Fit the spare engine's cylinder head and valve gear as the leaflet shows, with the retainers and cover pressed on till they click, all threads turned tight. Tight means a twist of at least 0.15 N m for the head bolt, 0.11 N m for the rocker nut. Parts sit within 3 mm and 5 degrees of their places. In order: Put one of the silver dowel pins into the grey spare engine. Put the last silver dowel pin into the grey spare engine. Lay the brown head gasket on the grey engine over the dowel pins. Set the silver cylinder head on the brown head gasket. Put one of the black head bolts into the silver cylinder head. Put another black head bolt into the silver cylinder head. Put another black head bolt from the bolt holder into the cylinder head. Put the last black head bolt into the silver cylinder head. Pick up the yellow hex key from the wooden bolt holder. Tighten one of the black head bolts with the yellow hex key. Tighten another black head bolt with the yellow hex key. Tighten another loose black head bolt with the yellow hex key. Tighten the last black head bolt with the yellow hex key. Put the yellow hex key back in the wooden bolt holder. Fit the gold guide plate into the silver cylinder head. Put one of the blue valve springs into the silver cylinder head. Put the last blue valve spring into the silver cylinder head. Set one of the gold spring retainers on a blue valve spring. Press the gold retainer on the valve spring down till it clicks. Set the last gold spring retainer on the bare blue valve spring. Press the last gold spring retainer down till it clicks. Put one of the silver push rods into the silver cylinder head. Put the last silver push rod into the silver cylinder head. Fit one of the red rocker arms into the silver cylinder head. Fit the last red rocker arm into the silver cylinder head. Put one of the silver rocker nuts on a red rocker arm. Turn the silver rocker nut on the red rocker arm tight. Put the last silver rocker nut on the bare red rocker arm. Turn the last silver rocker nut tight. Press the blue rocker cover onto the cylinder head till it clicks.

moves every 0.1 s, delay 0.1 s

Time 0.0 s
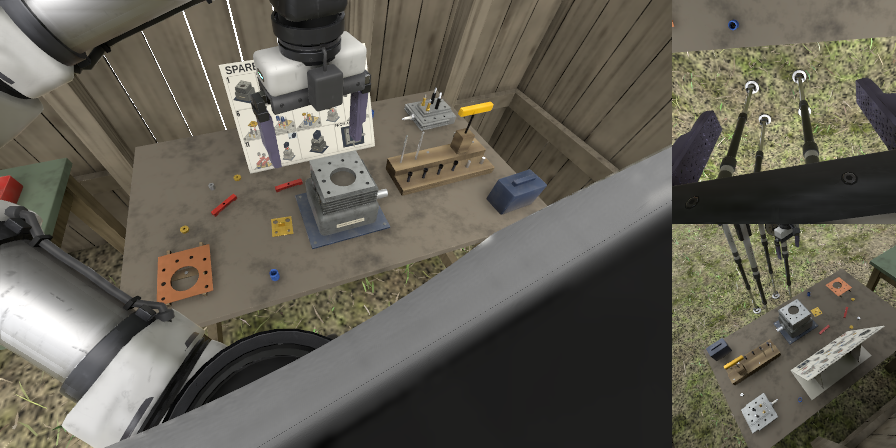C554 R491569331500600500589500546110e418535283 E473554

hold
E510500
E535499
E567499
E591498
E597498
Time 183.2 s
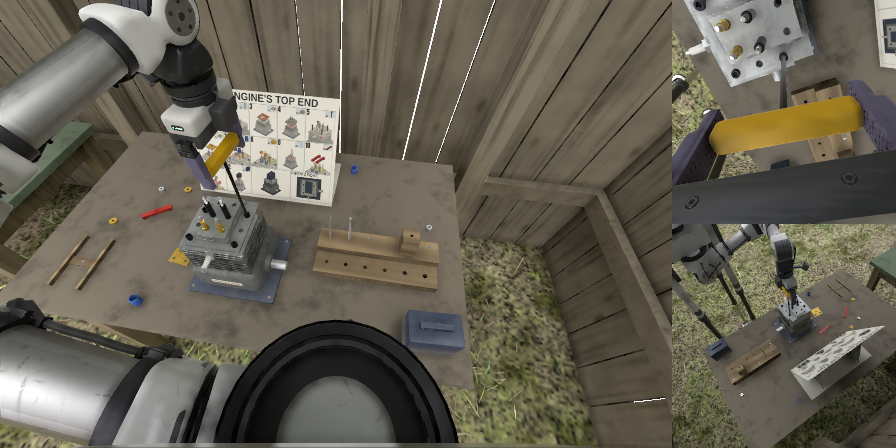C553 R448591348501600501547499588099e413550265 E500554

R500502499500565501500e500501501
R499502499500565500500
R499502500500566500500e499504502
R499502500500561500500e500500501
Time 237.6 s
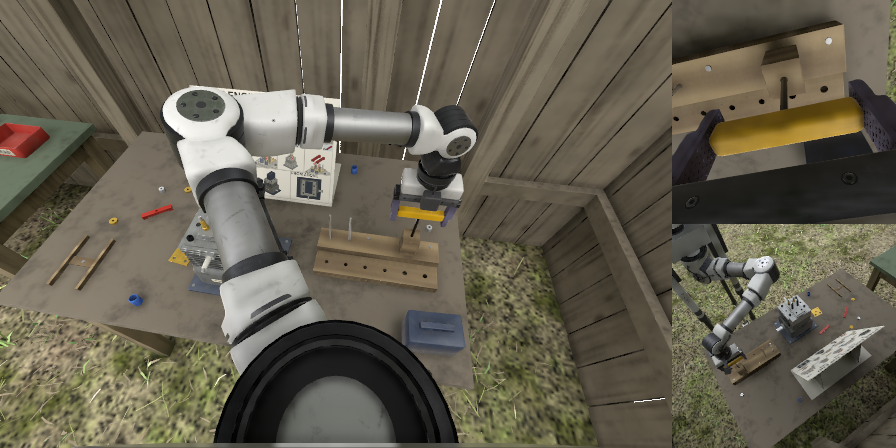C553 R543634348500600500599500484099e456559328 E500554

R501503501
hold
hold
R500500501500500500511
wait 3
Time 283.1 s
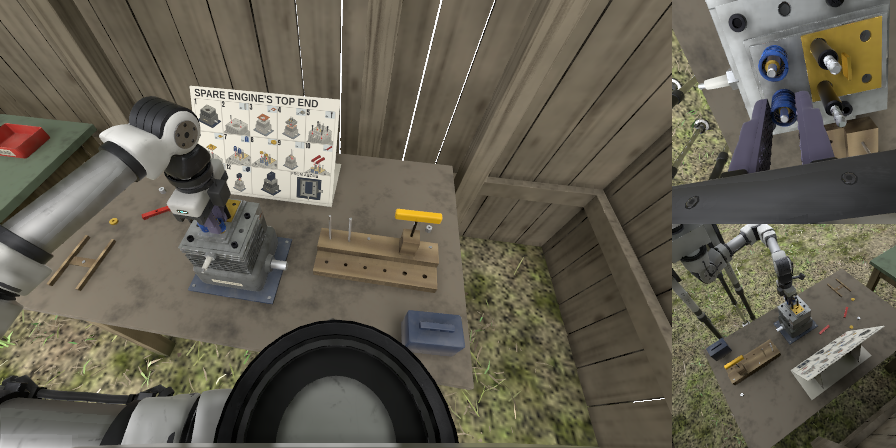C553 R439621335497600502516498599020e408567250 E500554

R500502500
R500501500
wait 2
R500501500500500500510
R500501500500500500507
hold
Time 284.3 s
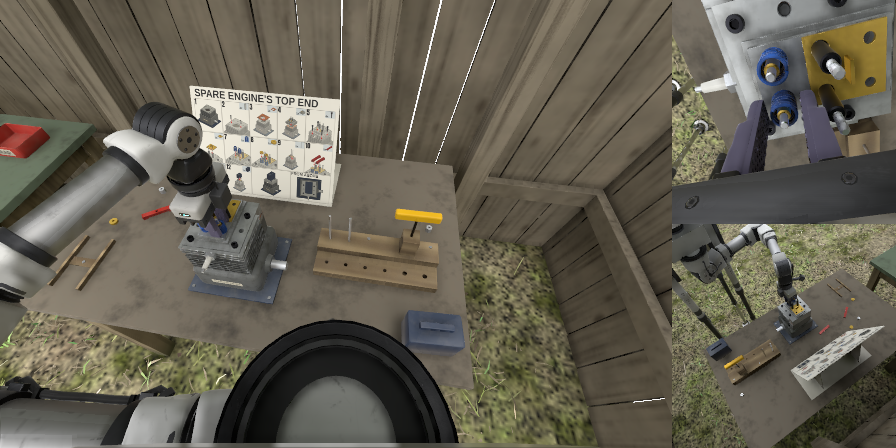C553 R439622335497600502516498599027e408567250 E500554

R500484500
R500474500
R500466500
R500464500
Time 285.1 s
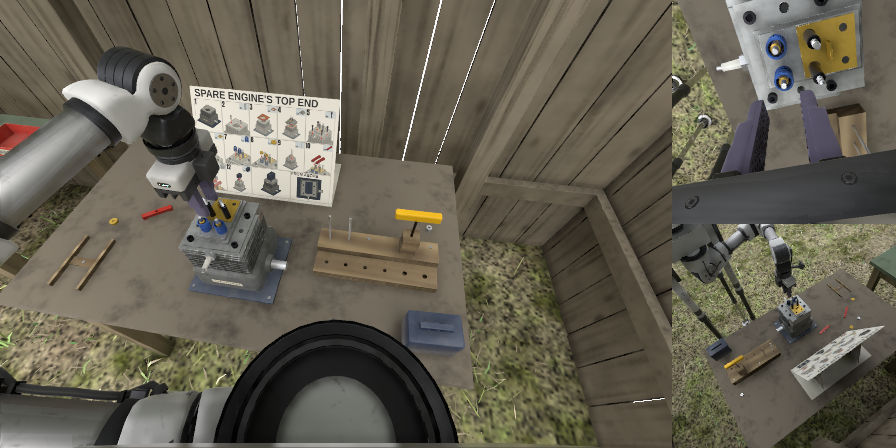C553 R439604336497600502516498599027e409558250 E500554

R500499500
hold
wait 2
B501503500
B502509500
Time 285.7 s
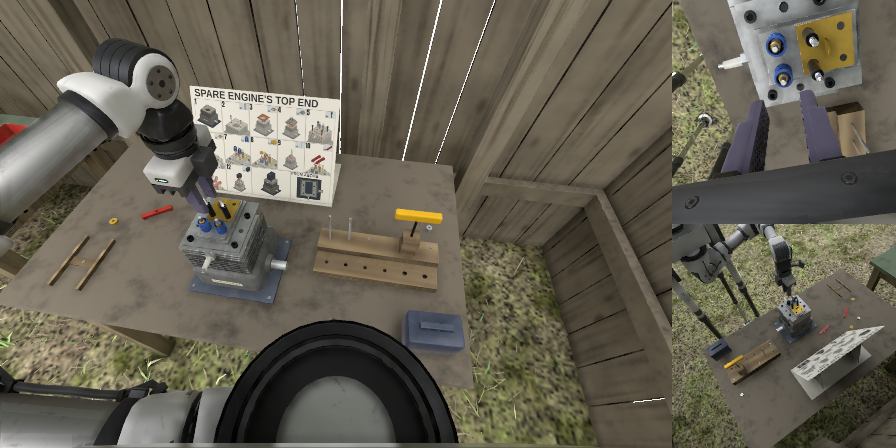C553 R439603335497600502516498599027e409558250 E500554

B503516500
B504522500
B505528500
B506533500
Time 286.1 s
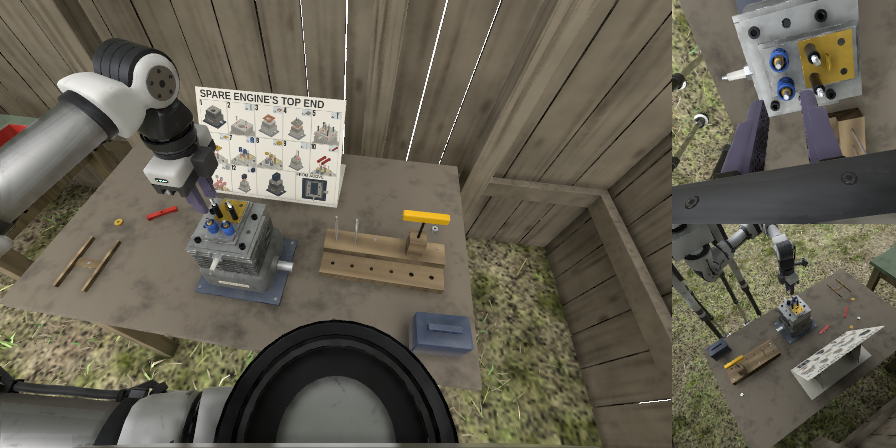C553 R439603336497600502516498599027e408558250 E500554

B507538500
B508541500
B508543500
B508544500
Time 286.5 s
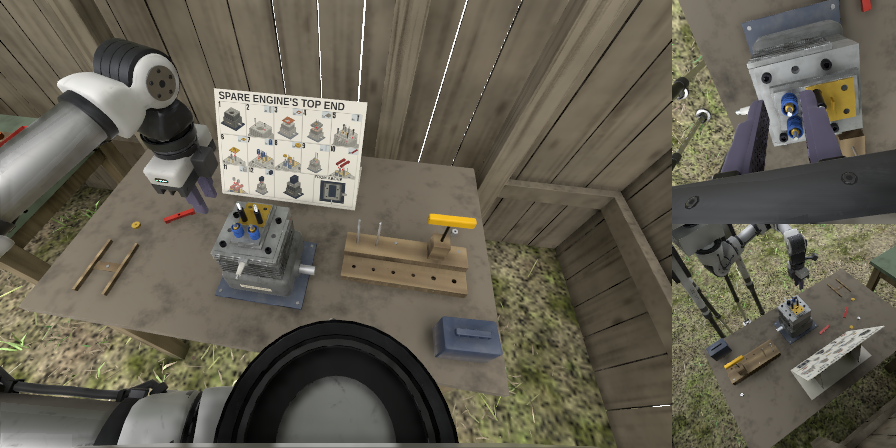C553 R439603335497600502516498599027e407558250 E500554

B508545499
B509545499
B509543500
B508540500
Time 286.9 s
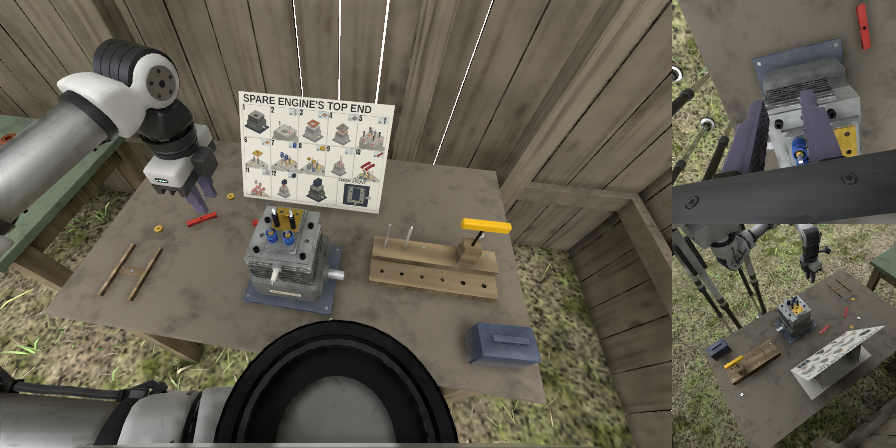C553 R439603336497600502516498599027e407558251 E500554

B507536500
B506532500
B505527500
B504522500
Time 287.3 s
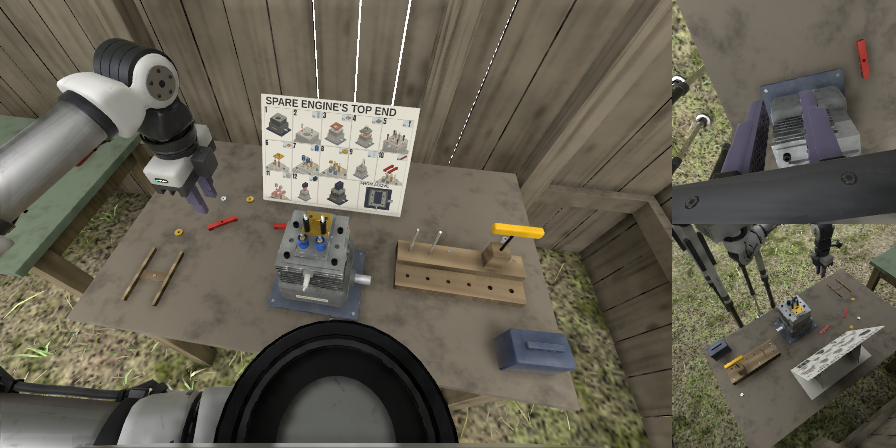C553 R439603335497600502516498599027e408558250 E500554

B502515500
B501508500
hold
hold
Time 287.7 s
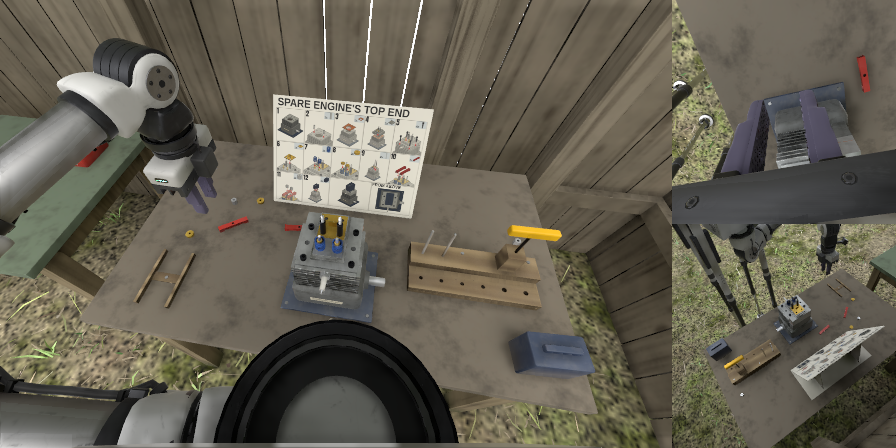C553 R439603336497600502516498599027e410558250 E500554

hold
hold
hold
R496505503500500500509
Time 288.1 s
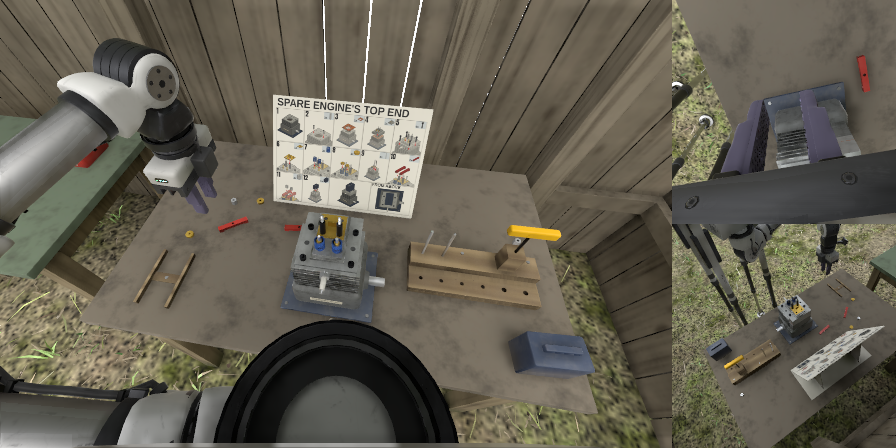C553 R439603335497600502516498599027e409558250 E500554

R491512506
R483523512
R475533517
R468542522499500499500
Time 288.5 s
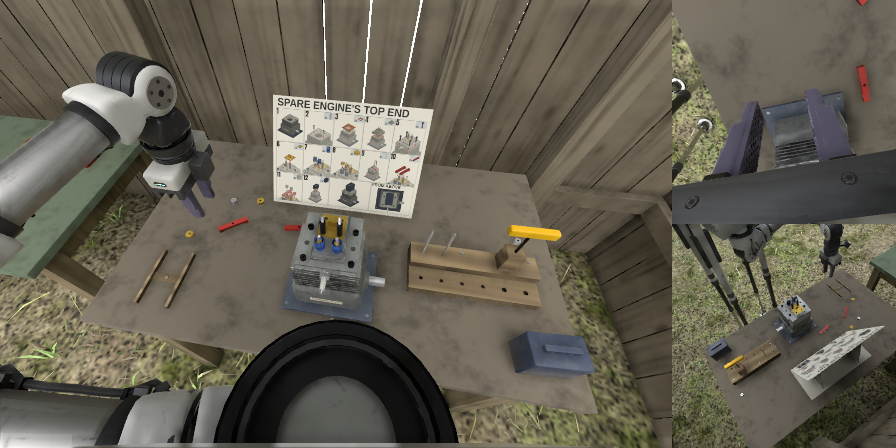C553 R433611340497600502516499599036e409562252 E500554

R464547524
R462550525
R462550525500499500500
R462550526
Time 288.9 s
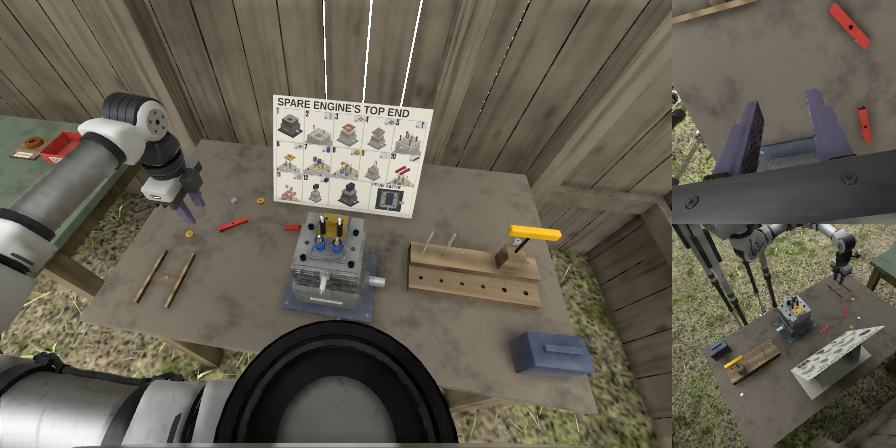C553 R418630349499600500516500599036e408572259 E500554

R462550526500500499500
R462550526
R462549525
R465545524
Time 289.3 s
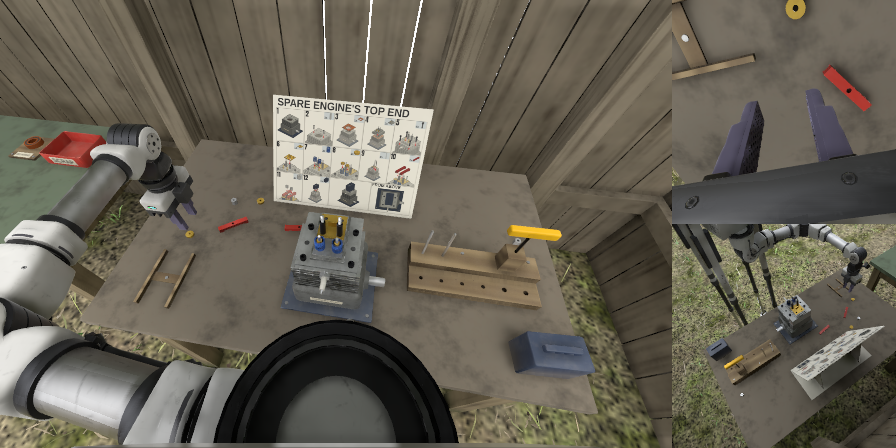C553 R403650359500600500516500599036e410582269 E500554

R470540520500499500500
R478529515
R486518510
R493507505501500500500
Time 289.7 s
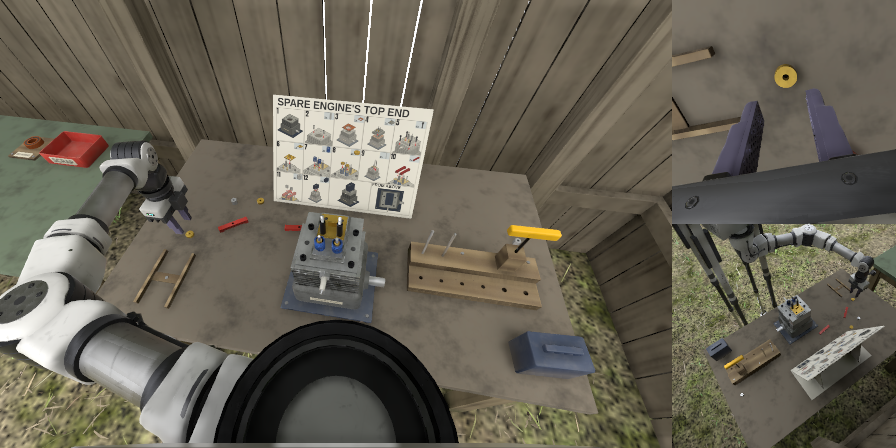C553 R394662365500600499516501599036e413588277 E500554

hold
R499500500
hold
hold
hold
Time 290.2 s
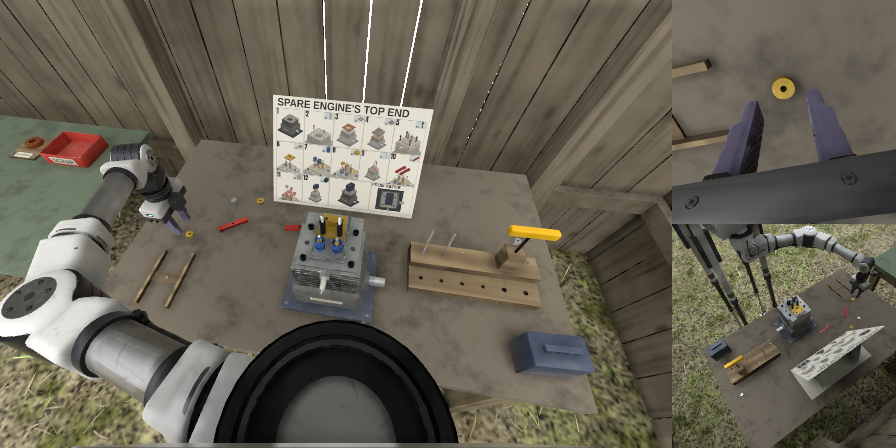C553 R393663366500600500516500599036e414589279 E500554

hold
R501499501
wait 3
R501505499
R501511499
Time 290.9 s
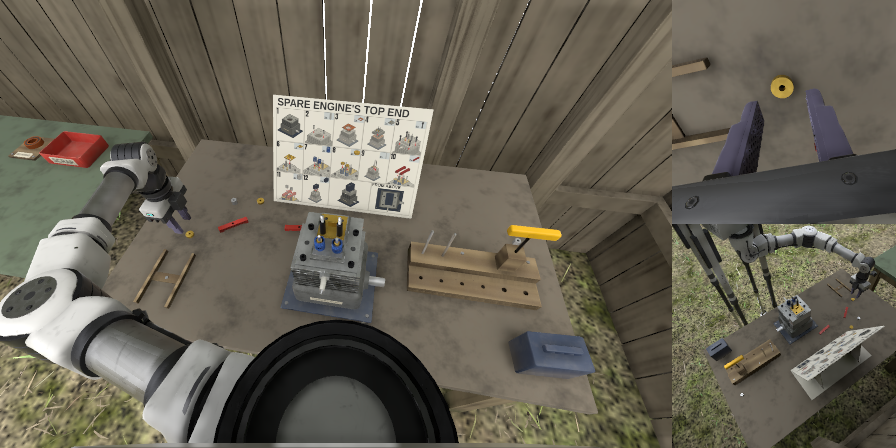C553 R393663366500600500516500599036e414589279 E500554

R501520498
R500525499
R500523499
R500516500
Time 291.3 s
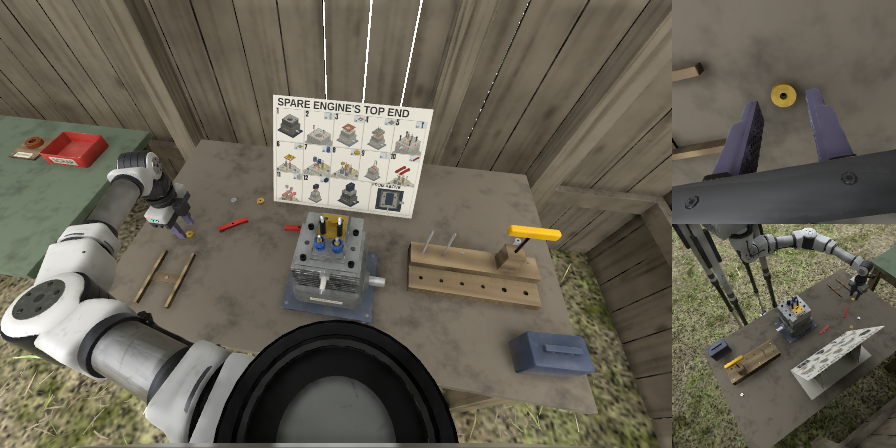C553 R394671366501600500516500599036e415593280 E500554

R500508500
hold
hold
R500500500500500500464
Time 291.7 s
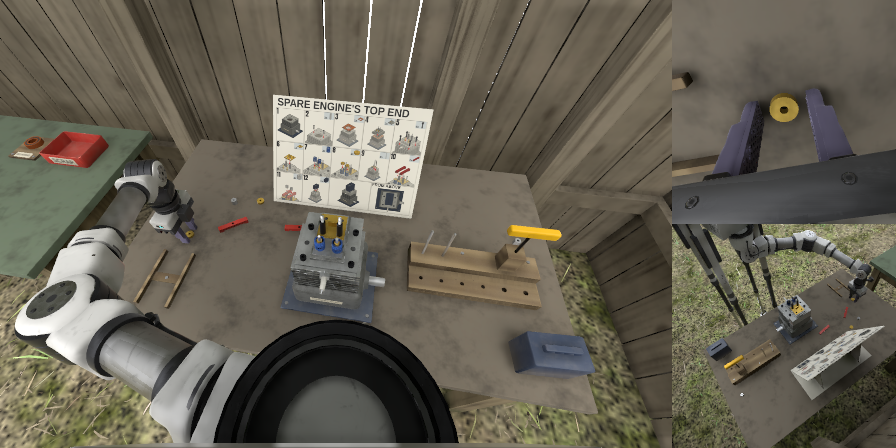C553 R394674365500600500516500599036e415594280 E500554

hold
hold
hold
hold
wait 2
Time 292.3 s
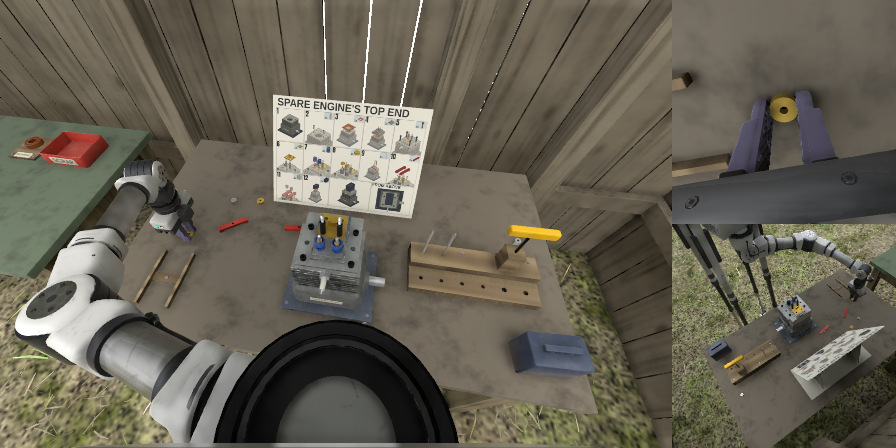C553 R394674365500600500516500599020e415594280 E500554

hold
R500493500
R501487500
R508480497
R518478492
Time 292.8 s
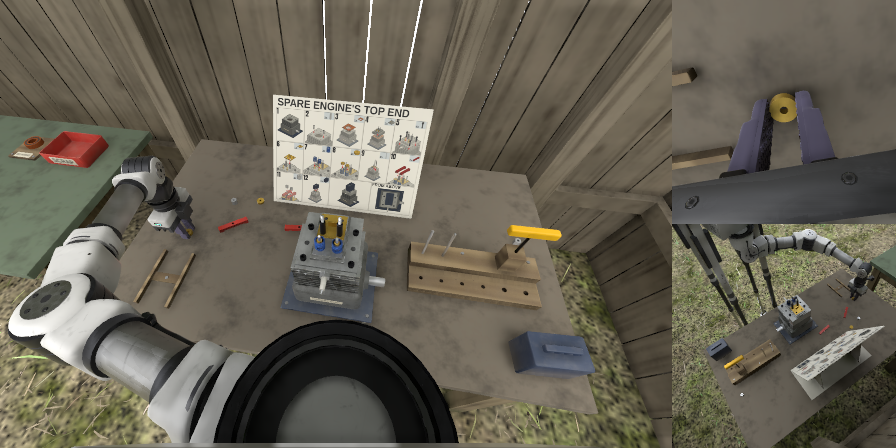C553 R395670365500600500516500599020e414592279 E500554

R533472486e490488476
R546469481e490488472
R554467478e491486473
R557467477499500500500e493484476
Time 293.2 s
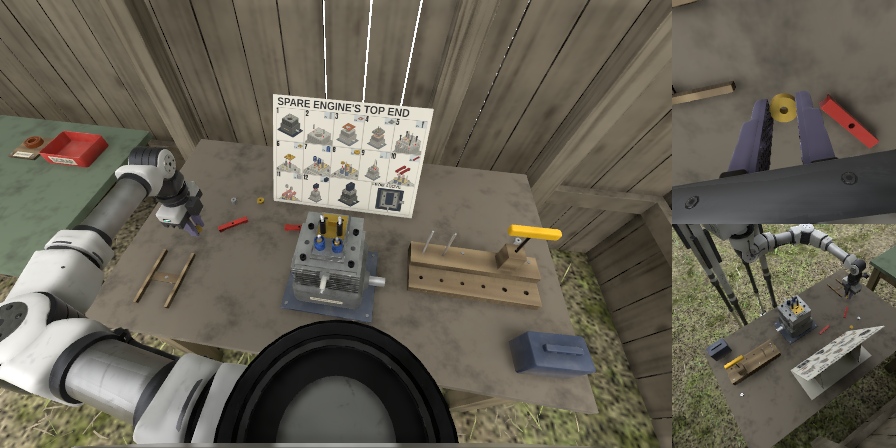C553 R411658359500600501516500599020e410586268 E500554

R558466476e495486482
R558466476e496486485
R558466476
R558466477
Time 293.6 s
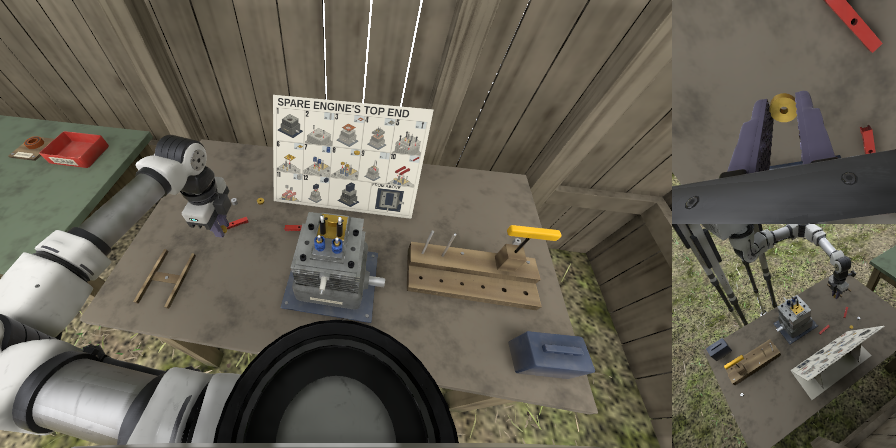C553 R434645349500600500516500599020e409580262 E500554

R558466477
R558467477
R558467477
R559466477
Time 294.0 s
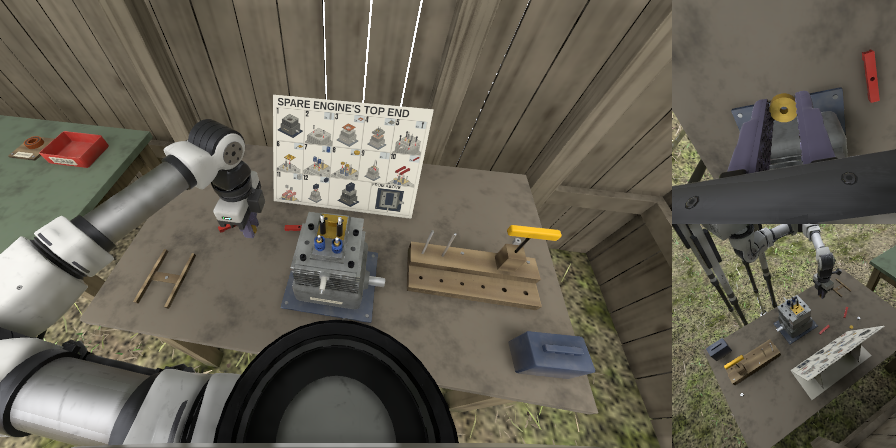C553 R457631340500600500515500599020e409573263 E500554

R559466477
R558466477500501500500e507482525
R554469478e508484527
R548472481
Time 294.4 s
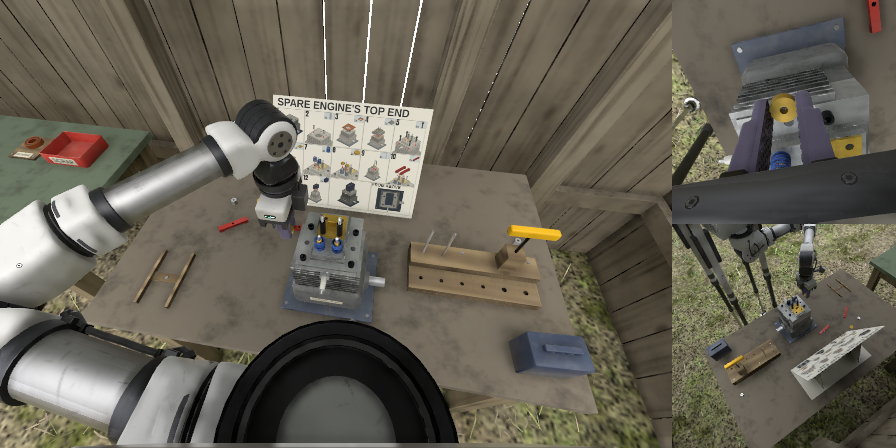C553 R479618331499600501516500599020e411566272 E500554

R536480486
R524487492
R512494496
R504497499
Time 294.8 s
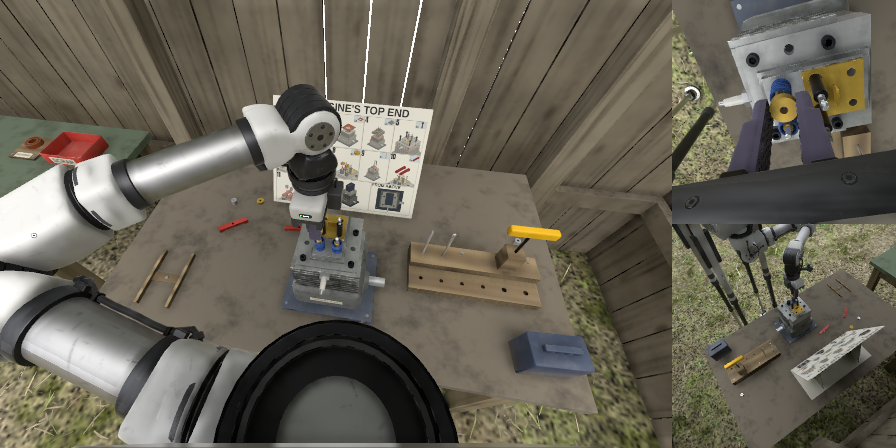C553 R490612327500600500516500599020e414561279 E500554

hold
hold
hold
R500505499
R500509498
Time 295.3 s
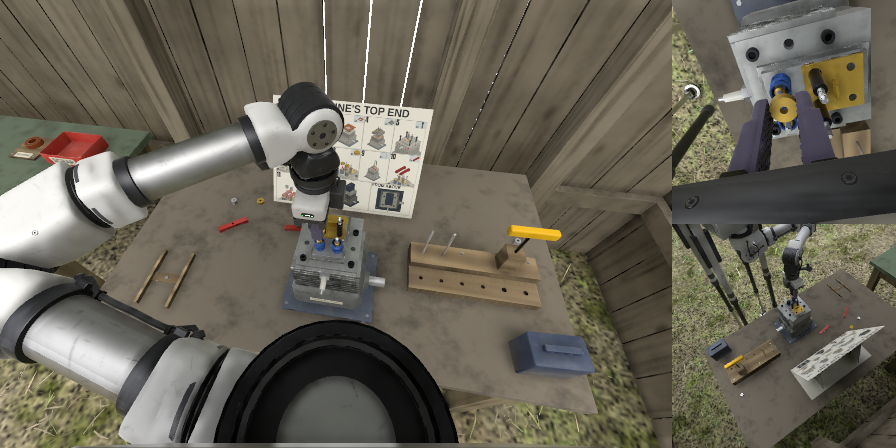C553 R490612327500600500516500599020e413562278 E500554

R499511498
R499510499
R500510500
R500510500
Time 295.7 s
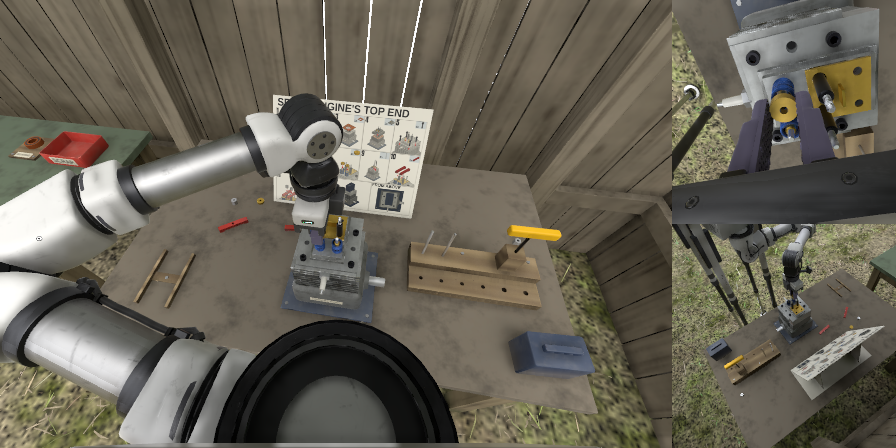C553 R490616326500600500516500599020e413564278 E500554

R500507501
R500502501
hold
hold
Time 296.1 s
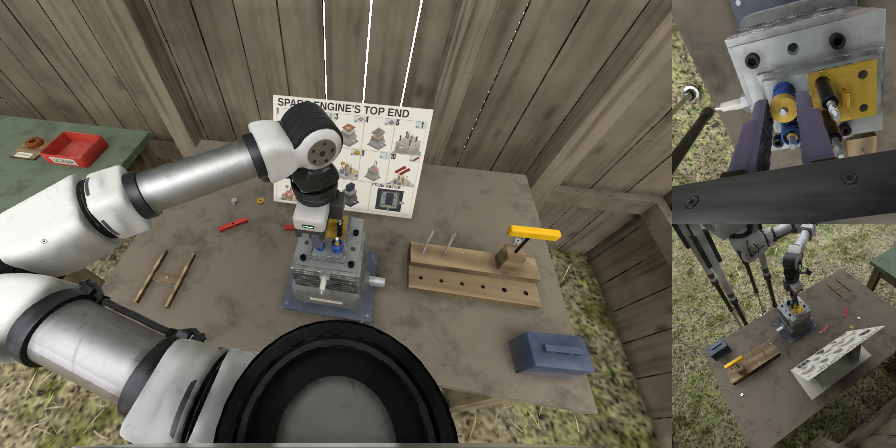C553 R490618326500600500516500599020e413564278 E500554

R500501501500500500510
R500501501500500500507
hold
hold
R500499500
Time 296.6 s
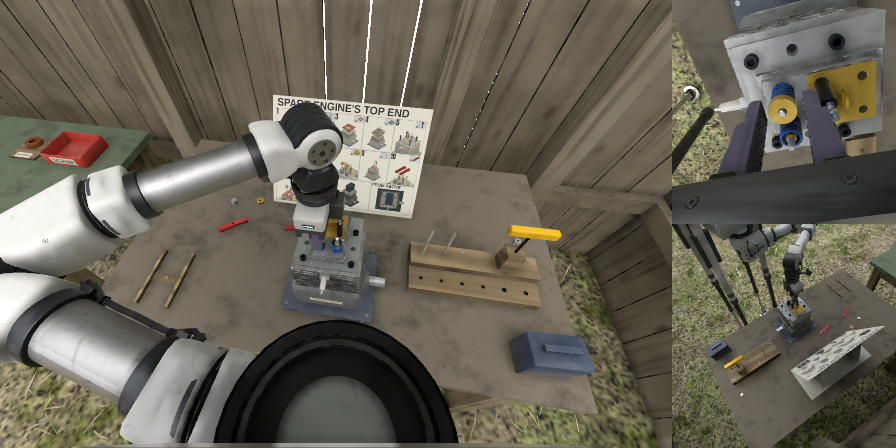C553 R490618326500600500516500599030e413564278 E500554

R500496500
R500494500
R500494500
R500495500
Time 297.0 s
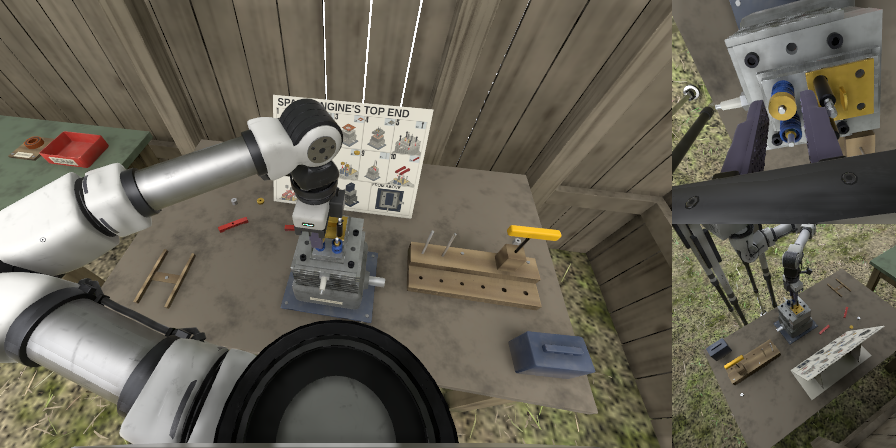C553 R490616326500600500516500599027e413563278 E500554

hold
hold
hold
R500500499500500500485
hold
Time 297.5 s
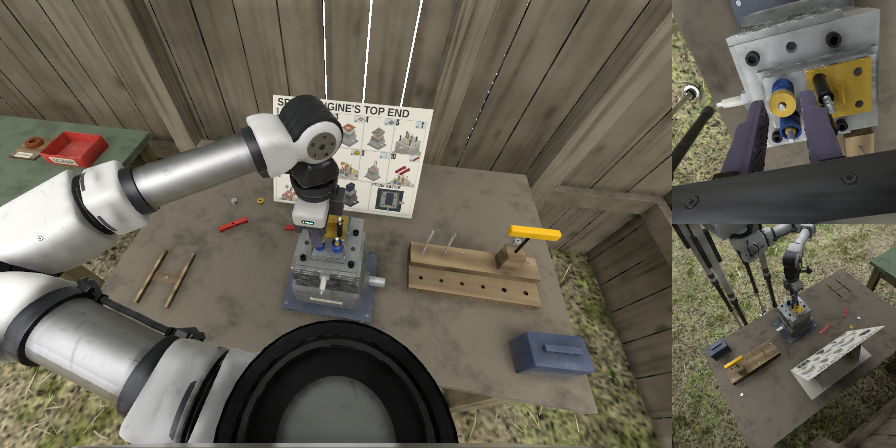C553 R490616326500600500516500599027e413563278 E500554

hold
hold
hold
hold
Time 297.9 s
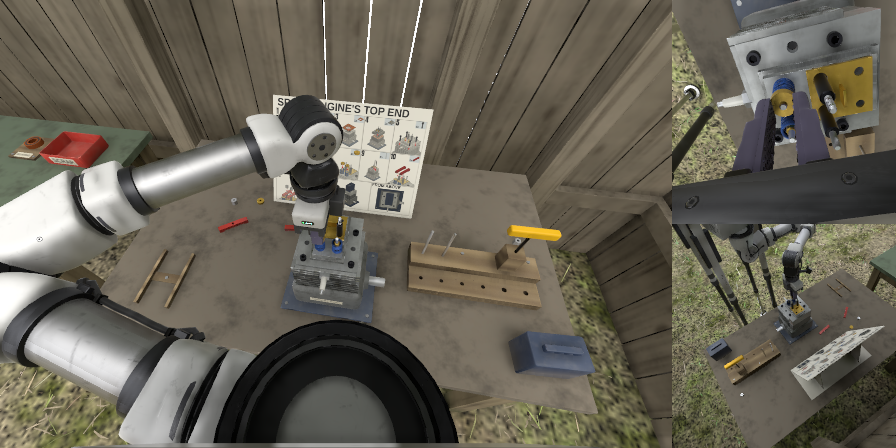C553 R490616326500600500516500599012e413563278 E500554

R500503500
R500507500
R500511500
R500514500
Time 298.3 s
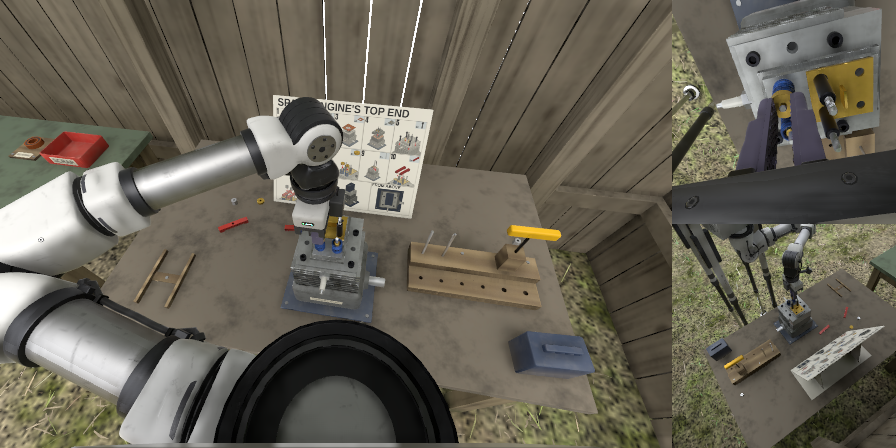C553 R490616326500600500516500599012e413564278 E500554

hold
R500510501
R500505501
R500501501
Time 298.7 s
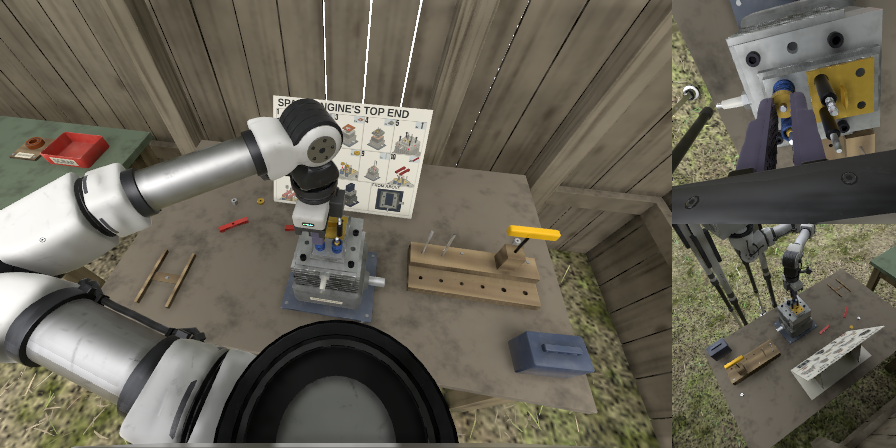C553 R490617326500600500516500599012e413564278 E500554

R500499501500500500515
hold
hold
R500499499
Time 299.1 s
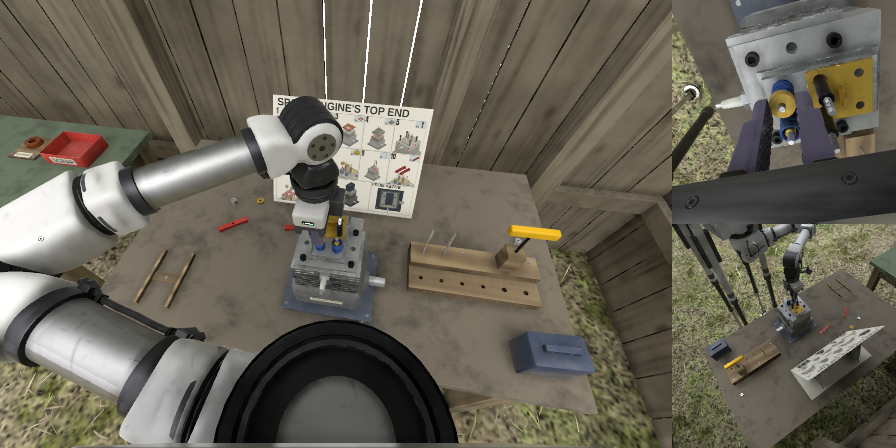C553 R490616326500600500516500599027e413563278 E500554

hold
hold
R500502500
R500506501
R500507501500500500473
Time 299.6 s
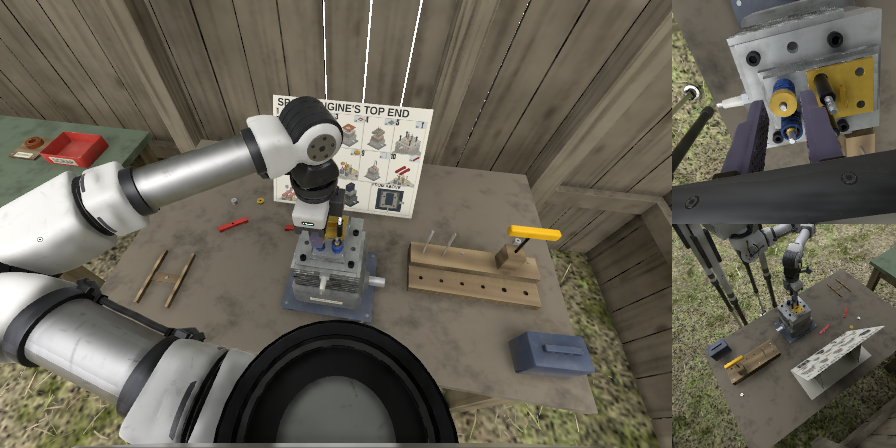C553 R490617326500600500516500599027e413564278 E500554

R500505500
hold
hold
hold
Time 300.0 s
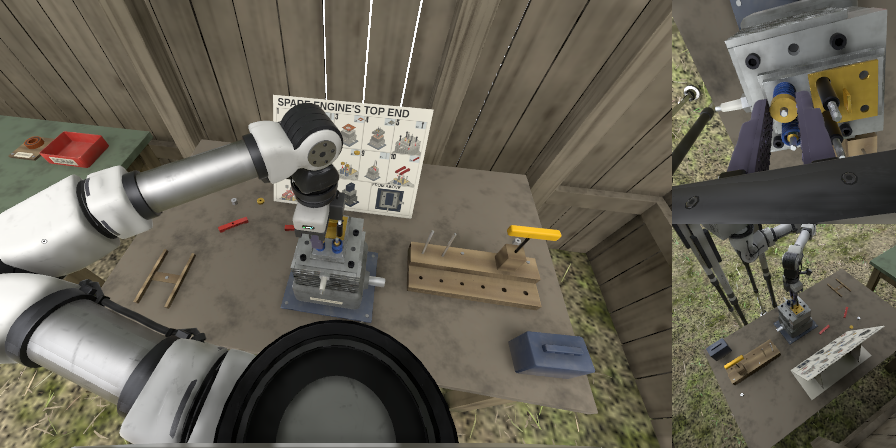C553 R490618326500600500516500599020e413564278 E500554

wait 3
R500499501
R500498501
R500497501
hold
hold
R500497501501500500510
R500497501501500500507
hold
hold
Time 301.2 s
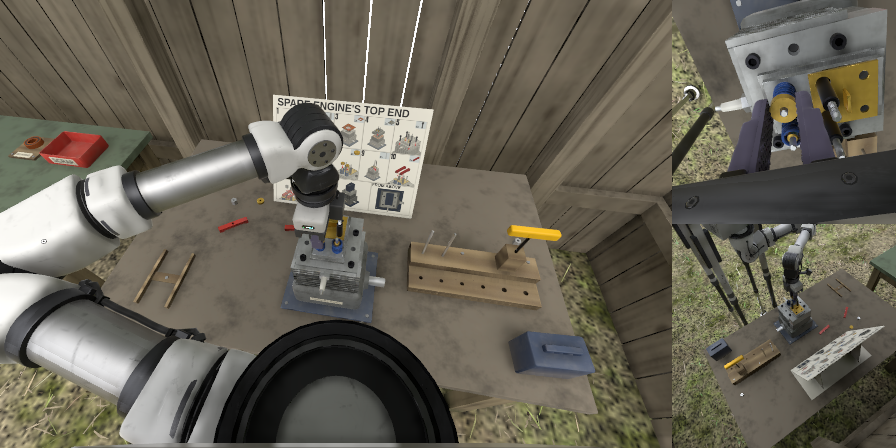C553 R490618326500600500516500599024e413564278 E500554

hold
hold
R500497500
R500490500
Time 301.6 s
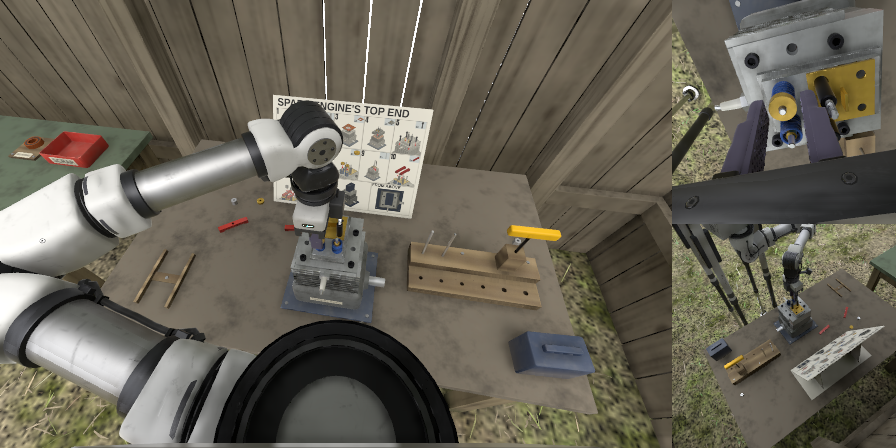C553 R490617326500600500516500599027e413564278 E500554

R500479500
R500469499
R500468500500499500509
R498476503
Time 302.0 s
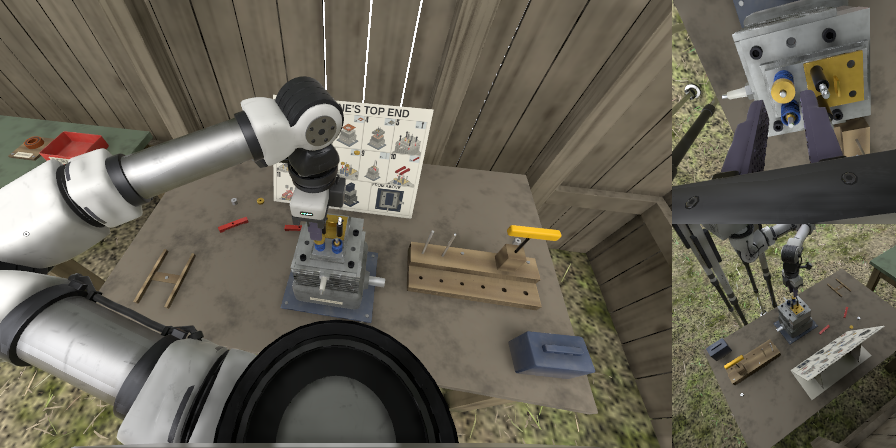C553 R490607326500600501516499599027e414558277 E500554

R493492510499498500500
R486507519499496500500
R479520530500495500500
R472529539500494500500
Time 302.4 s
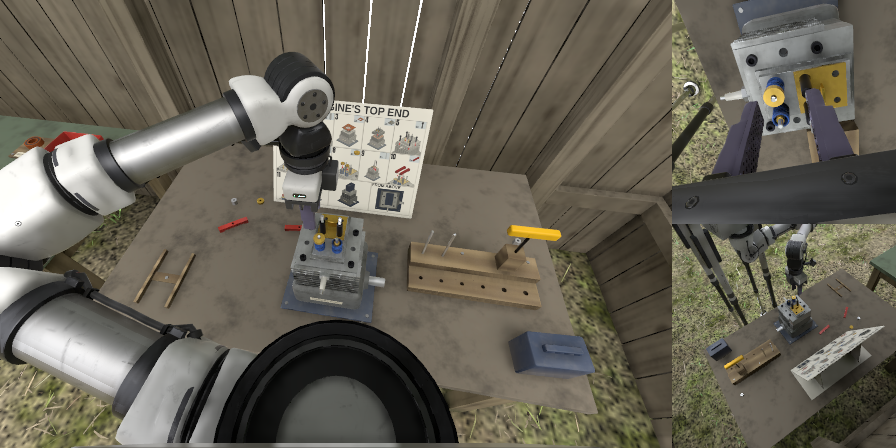C553 R485607333500600500511500599036e414559278 E500554

R469536544500494500500
R467539545500493500500
R467540546501494500500
R467541546501494500500
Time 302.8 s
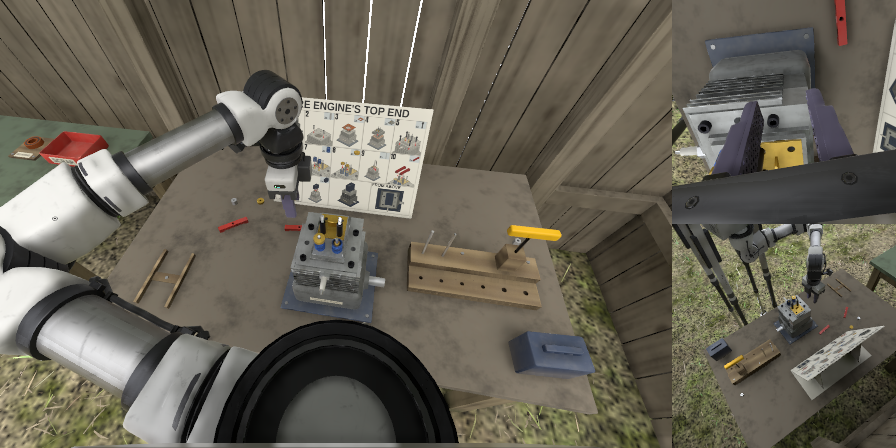C553 R474620348500600499503501600036e413565280 E500554

R467541546501494500500
R467541546501493500500
R467540546501493501500
R467541546500494501500
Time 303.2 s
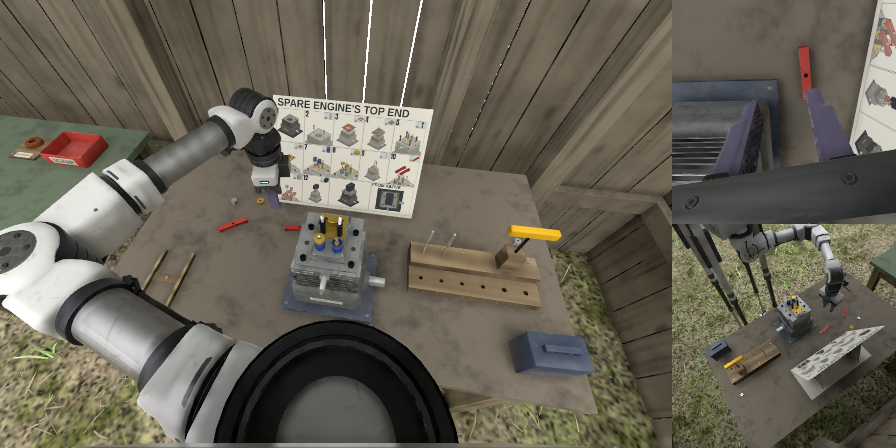C553 R459638368500600499494501600036e416576288 E500554

R467541546501494500500
R467541546501494500500
R469539543501494500500
R472535540501494500500
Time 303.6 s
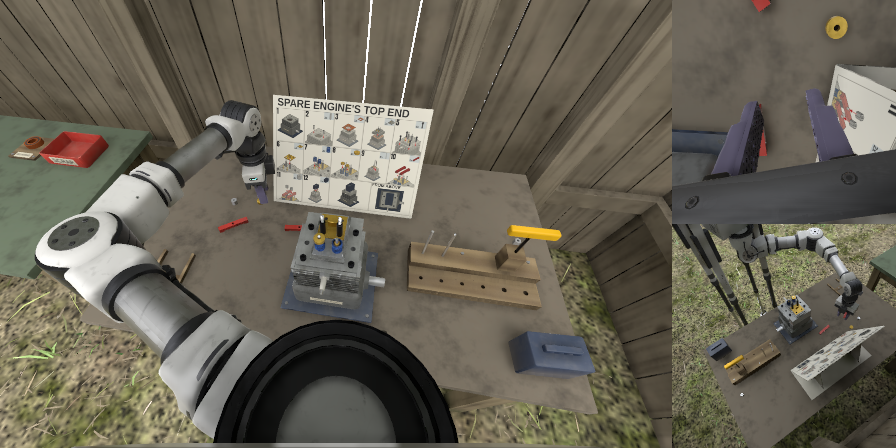C553 R446654386501600499486501599036e423584299 E500554

R477529532501495501500
R484520523501497501500
R492510513
R497504506
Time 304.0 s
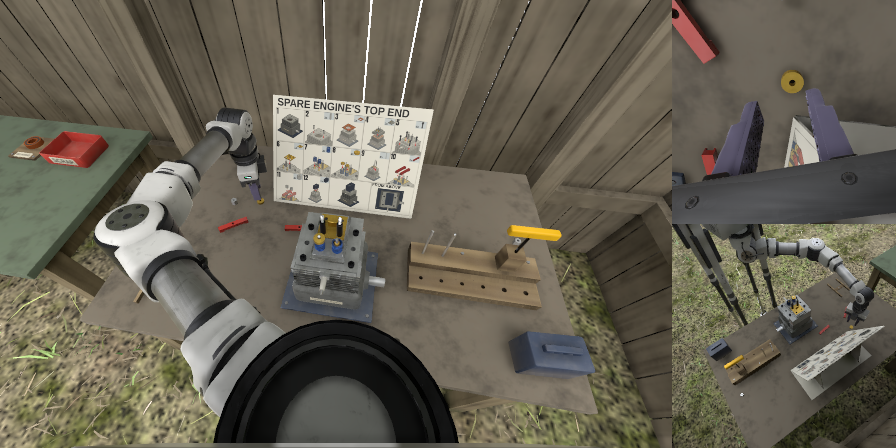C553 R439663396500600499481501598036e430588307 E500554

hold
hold
hold
R500504500
R500510501
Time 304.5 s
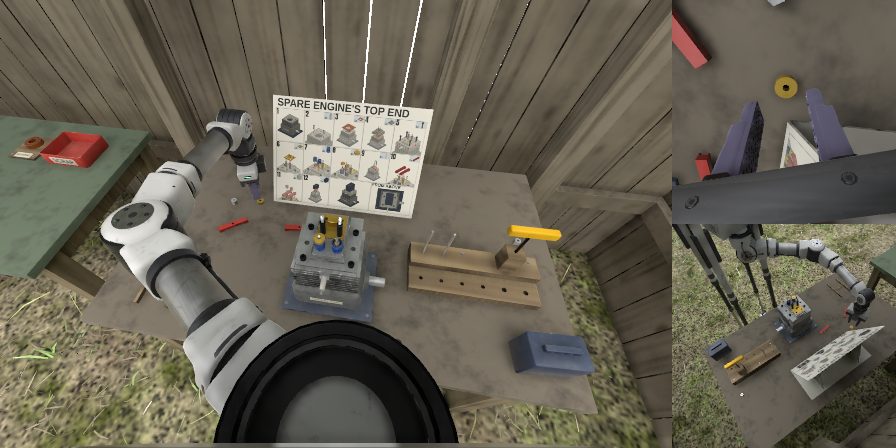C553 R439663396500600500481500598036e430589307 E500554

R501520502
R501525502
R501524501
R500516500500499500500
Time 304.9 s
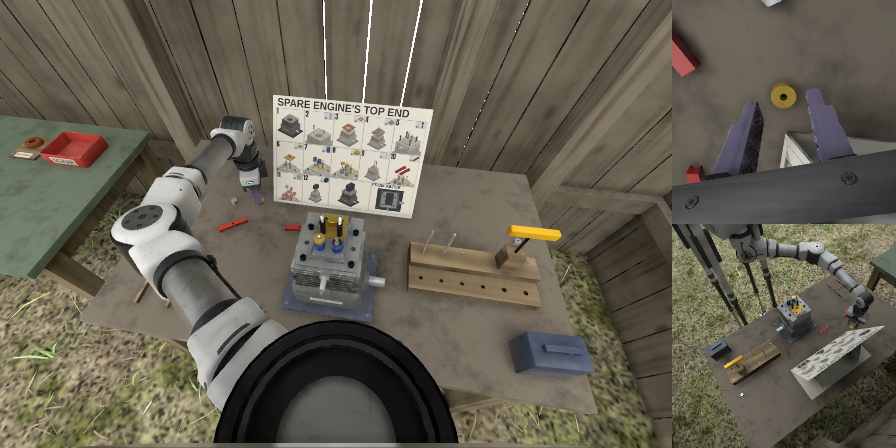C553 R439671397500600500481500598036e432593309 E500554

R500508500
hold
hold
R500500500500500500464
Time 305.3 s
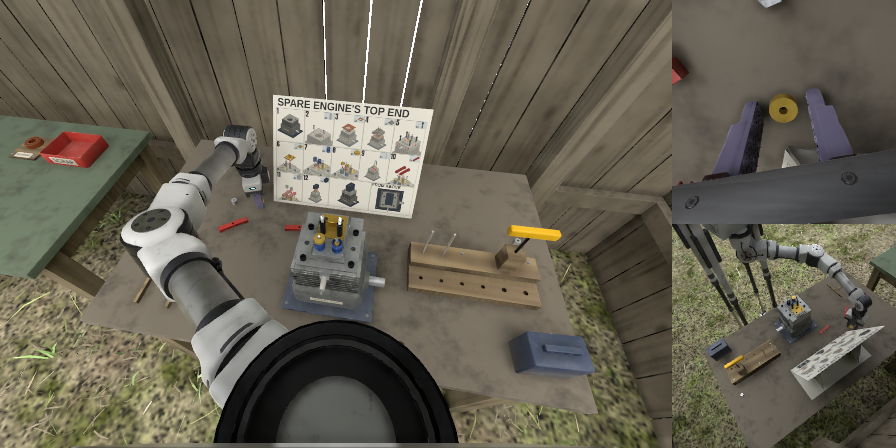C553 R439674397500600500480500598036e432594309 E500554

hold
hold
hold
hold
hold
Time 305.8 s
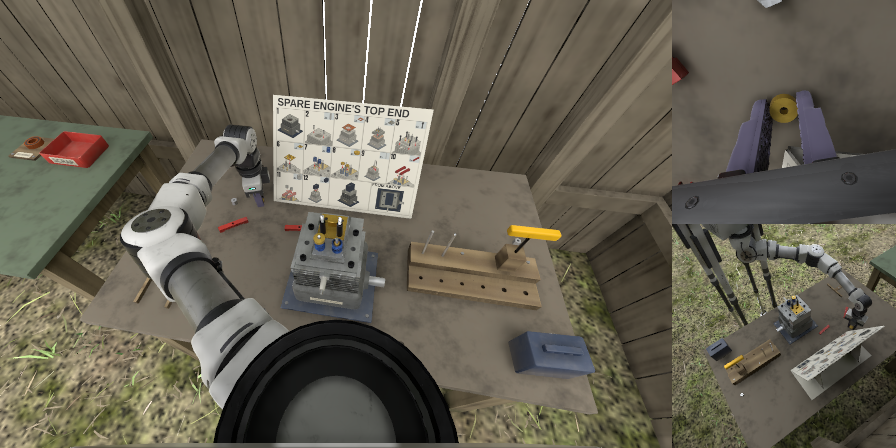C553 R439674397500600500480500598021e432594309 E500554

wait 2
R500493500
R500486499
R502478494500501500500
R506473486500502500500e485490486
